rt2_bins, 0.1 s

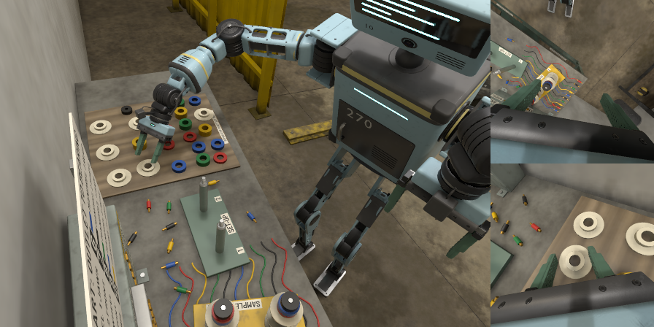R 615 -488 891, 62 20 -76, 30 -95 0, 56. L 506 268 1259, 0 0 -100, 0 100 0, 110. Base. Camera 985 259 1755, -51 -44 -74, -72 69 9

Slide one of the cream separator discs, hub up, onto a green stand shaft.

0 128 128 121 128 128 128 125 128 128 128 128 128 128 0 128 128 128
